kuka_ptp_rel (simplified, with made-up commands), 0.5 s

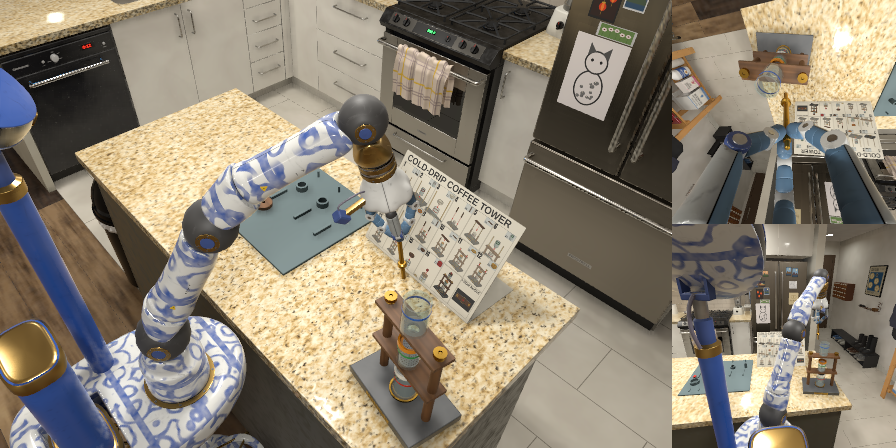R joints 39 20 -1 38 3 106 -91, 434 -292 500, 24 -15 -96, 61 80 3, 3, tips 0 -6 146, 10 6 146, -9 6 146. Torso joints 589. Base. Camera -103 -739 1163, 48 55 -68, 75 -66 0

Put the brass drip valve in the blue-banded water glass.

PTP_REL {A1 4.31, A2 4.58, A3 -0.67, A4 -1.97, A5 1.61, A6 -0.83, A7 -2.36}
GRIP(0.0)
SET_thumb({thumb_x 0.5, thumb_y -1.0, thumb_z 0.8})
SET_index({index_x -1.1, index_y -0.6, index_z -1.0})
